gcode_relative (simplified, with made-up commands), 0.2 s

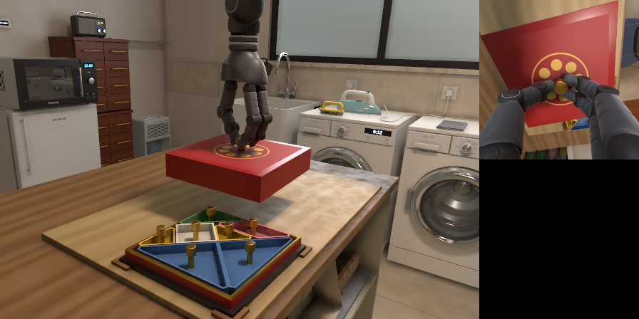R 774 -98 178, -1 0 -100, -95 32 0, 15, tips 0 -19 176, 15 18 178, -15 19 178. Camera 398 580 352, 47 -84 -28, -87 -49 3

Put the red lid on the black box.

G91 G1 X-15.7 Y45.2 Z0.4 A0.0 B0.5 C-0.5 S0.4
